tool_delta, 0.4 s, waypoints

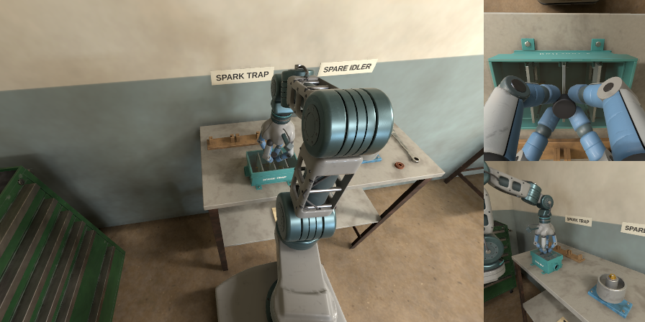R 112 550 515, -2 100 0, -81 -2 58, 21, tips 0 -20 156, 20 0 157, 0 20 157, -20 0 156. Base. Camera 650, 0 75 66, 100 0 0

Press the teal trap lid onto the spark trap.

R498500493500500500518t500489501i512500500m500513501r489500501 B500500500
